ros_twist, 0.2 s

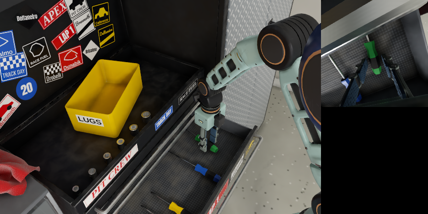R 473 159 29, 0 0 -100, 56 -83 0, 44. Camera -199 389 909, 71 -7 -70, -17 -98 -8

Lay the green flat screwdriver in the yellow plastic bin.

twist: {linear: {x: -0.002, y: 0.004, z: -0.007}, angular: {x: 0.00, y: 0.00, z: 0.00}}
gripper: {position: 0.044}
